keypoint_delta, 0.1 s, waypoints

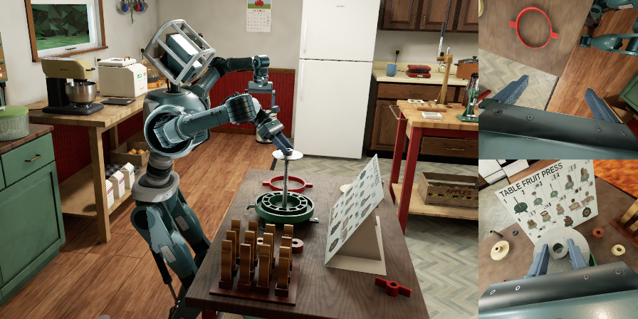R 190 511 1550, 65 65 -39, -52 1 -86, 36. L 102 457 1980, 0 100 0, -100 0 6, 110. Base. Camera 799, 1 34 94, 100 -2 0

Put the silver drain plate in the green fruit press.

R501507500493501492503501509 L500500500 B500500500
